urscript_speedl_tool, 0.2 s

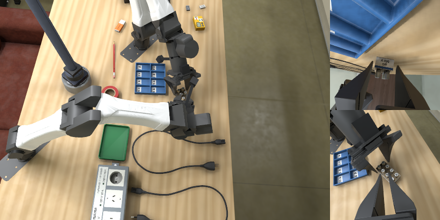R 146 852 463, 15 67 72, 99 -5 -16, 15. L 145 921 525, 30 73 -62, 89 1 45, 51. Camera 942, 9 90 43, 100 -9 0

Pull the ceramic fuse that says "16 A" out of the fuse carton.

speedl(in_tool([-0.015, 0.000, 0.011, 0.03, -0.01, 0.04]), a=5) # right
rq_move(203) # right
speedl(in_tool([-0.001, -0.002, 0.011, -0.01, -0.01, 0.01]), a=5) # left
rq_move(168) # left
